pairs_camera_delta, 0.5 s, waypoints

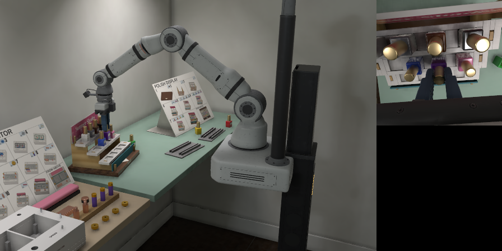R -367 7 2040, -1 95 31, 23 -30 93, 17. Camera 807, 1 -95 -31

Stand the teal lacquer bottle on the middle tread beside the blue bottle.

position x=+0 y=+4 z=+2 rotation rx=+0.0 ry=+0.2 rz=+0.2 grip=-6
